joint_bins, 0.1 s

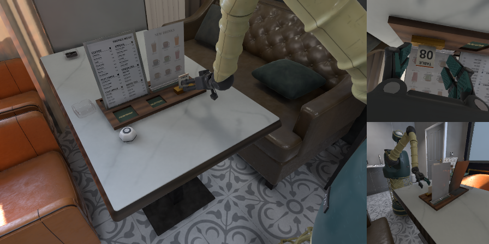R joints 133 -4 -20 122 7 40 27, 765 -451 98, 74 -40 -53, 53 84 12, 76. Torso joints 530. Base. Camera 339 405 718, 37 -65 -67, -88 -47 -2

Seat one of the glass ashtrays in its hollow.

138 133 132 125 128 96 131 255 128 128 128 128
